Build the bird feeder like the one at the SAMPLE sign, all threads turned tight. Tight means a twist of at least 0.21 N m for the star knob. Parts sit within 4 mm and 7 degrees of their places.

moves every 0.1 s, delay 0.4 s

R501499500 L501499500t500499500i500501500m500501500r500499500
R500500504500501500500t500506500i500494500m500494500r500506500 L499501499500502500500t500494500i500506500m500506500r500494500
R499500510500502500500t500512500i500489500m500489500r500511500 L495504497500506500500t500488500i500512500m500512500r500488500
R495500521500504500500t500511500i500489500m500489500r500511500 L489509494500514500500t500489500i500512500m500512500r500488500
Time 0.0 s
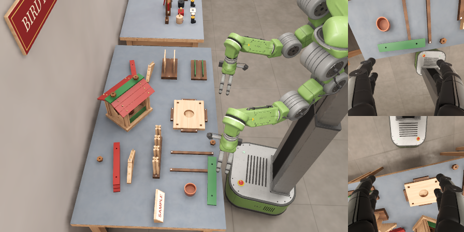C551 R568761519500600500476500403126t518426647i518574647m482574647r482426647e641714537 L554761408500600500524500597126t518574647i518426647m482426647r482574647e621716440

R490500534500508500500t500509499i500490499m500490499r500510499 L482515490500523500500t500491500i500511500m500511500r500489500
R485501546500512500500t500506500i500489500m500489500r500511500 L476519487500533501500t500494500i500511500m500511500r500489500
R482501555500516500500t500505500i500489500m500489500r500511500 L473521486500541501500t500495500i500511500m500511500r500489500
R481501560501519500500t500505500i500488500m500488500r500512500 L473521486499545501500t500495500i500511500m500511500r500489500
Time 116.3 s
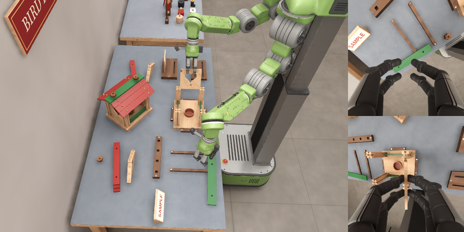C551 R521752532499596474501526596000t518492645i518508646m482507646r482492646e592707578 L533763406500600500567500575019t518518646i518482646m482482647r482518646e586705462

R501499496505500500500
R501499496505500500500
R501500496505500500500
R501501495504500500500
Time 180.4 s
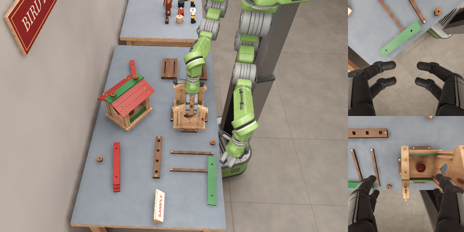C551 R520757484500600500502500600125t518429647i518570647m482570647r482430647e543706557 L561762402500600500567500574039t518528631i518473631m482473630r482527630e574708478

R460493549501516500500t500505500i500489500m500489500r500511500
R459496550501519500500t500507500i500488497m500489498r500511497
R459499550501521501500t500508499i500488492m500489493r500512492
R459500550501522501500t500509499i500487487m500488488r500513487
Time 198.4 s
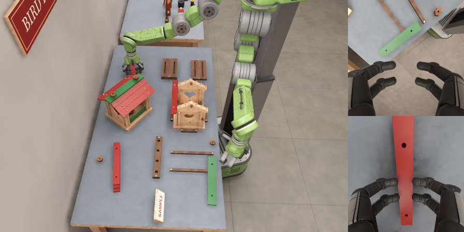C551 R436808588500600500598500519025t518478630i518519629m482519630r482479630e509722593 L561762402500600499567500574039t518528631i518473631m482473630r482527630e574708478

R542469470501503493500
R543473466501503492500
R544476464501503491500
R543478462501503490500
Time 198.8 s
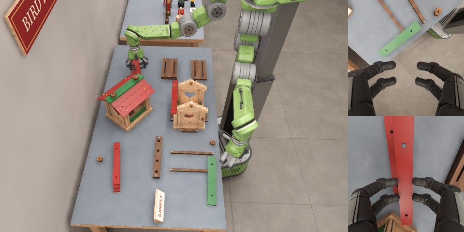C551 R446792582504600501598496517025t518478630i518519629m482519630r482479630e519723591 L561762403500600499567500574039t518528631i518473631m482473630r482527630e574708478

R542479461501504490500
R541479460500504489500
R540479458500504489500t500505497m500492497r500510495
R539478456500504490500
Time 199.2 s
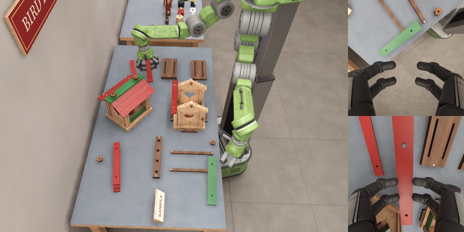C551 R465780566514599502598485512025t518478630i518519629m482519630r482479630e529721588 L561762402500600500567500574039t518528631i518473631m482473630r482527630e574708478

R537478455500504490500
R536478455500504490500
R535478453500504490500
R533479452500504491500
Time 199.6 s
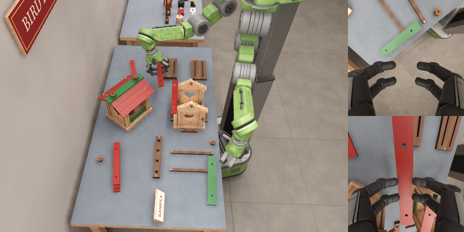C551 R482771548528596502596472506025t518478630i518519630m482520630r482479630e532717584 L561762402500600499567500574039t518528631i518473631m482473630r482527630e574708478

R531481452499503492500
R528486454499503493500
R525492458499502494500
R520500468499502496500
